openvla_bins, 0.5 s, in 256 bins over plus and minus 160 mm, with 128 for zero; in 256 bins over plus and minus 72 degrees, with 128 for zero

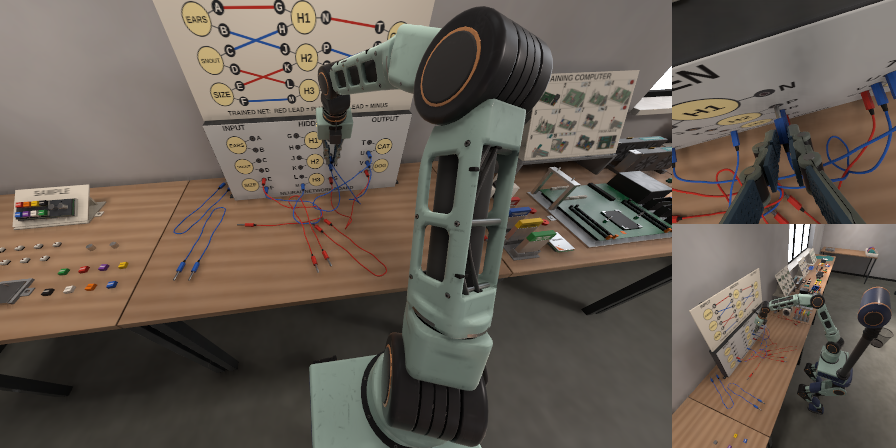R -15 -224 758, -6 34 94, 99 -8 9, 13. Base. Head -7 47. Camera 593, 0 -68 -73

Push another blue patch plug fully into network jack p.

125 115 140 129 127 128 0 128 128 128 128 128
